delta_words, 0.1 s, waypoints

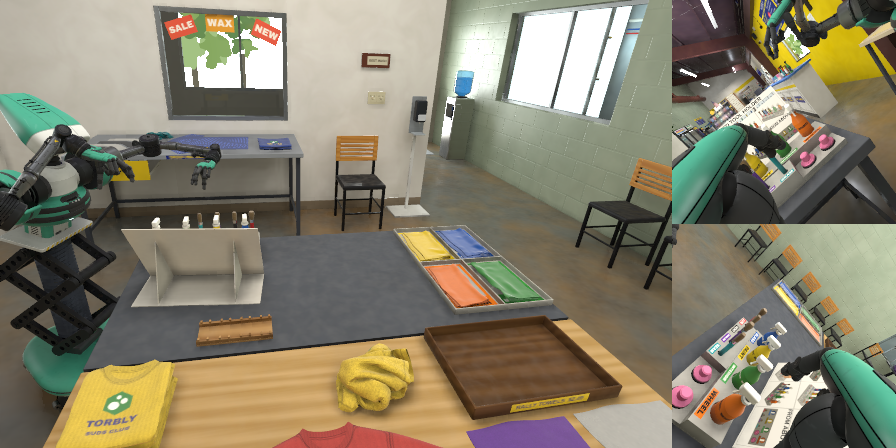R -786 478 1363, 25 96 -12, 94 -21 26, 96, tips 15 -10 123, 24 101 126, 7 104 126, -10 40 66, -21 39 60. L -625 618 1767, -6 86 -50, 9 50 86, 96, tips 15 10 124, 24 -104 125, 6 -103 125, -10 -40 67, -21 -39 60. Base. Camera 806, 2 41 91, 100 -4 0

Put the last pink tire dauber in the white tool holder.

R left 2 up 7 near 6 tipright 1 close 1t500498499i500505498m500502500r500501499l500500500 L right 0 ccw 1t500503499i500498499m500497500r500500500l500500500 B500500500
